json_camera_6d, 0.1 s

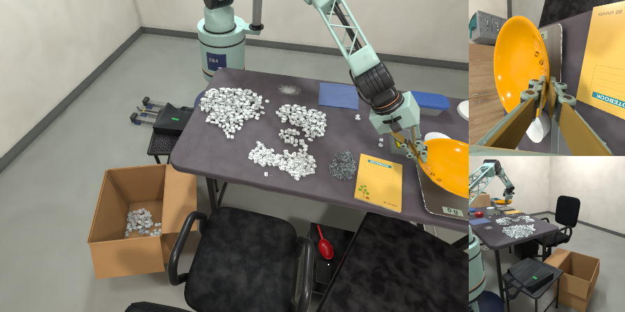R 643 0 902, 65 67 35, -63 22 74, 5. Base. Camera 1561, -2 -63 -77
{"arm": {"position": [0.643, 0.000, 0.902], "rotation": [-0.421, 0.707, -0.568, -0.628, 0.224, 0.745], "gripper": 0.005}, "base": [0.000, 0.000, 0.000]}

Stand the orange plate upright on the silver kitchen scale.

{"arm": {"position": [0.649, 0.011, 0.911], "rotation": [-0.421, 0.707, -0.569, -0.617, 0.236, 0.751], "gripper": 0.000}, "base": [0.000, 0.000, 0.000]}
